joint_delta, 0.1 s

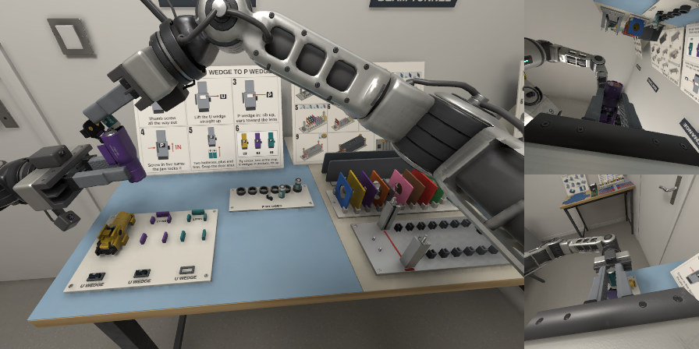R joints 91 9 -67 82 -75 54 -19, 449 178 284, 1 88 -48, 100 -2 0, 15. L joints 43 59 -42 92 162 -70 94, 441 175 193, -3 -99 11, 100 -3 0, 28. Torso joints 366. Base. Camera 127 -10 395, 80 -9 -59, -11 -99 0

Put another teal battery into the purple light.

R493500501503497489498485 L500500500500500500500472 B500500500
